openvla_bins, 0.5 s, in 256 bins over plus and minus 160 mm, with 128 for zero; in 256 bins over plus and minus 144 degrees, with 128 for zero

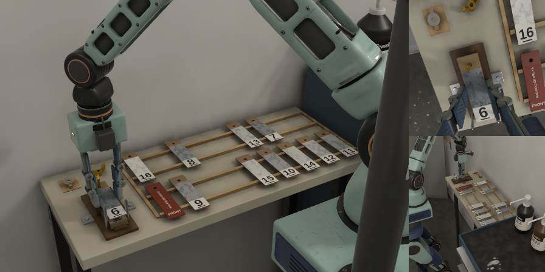R -197 113 1140, 2 86 52, 88 -26 40, 35. Base. Camera 738, -1 -86 -51

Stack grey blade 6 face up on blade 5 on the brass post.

128 134 132 128 128 128 48 128 128 128
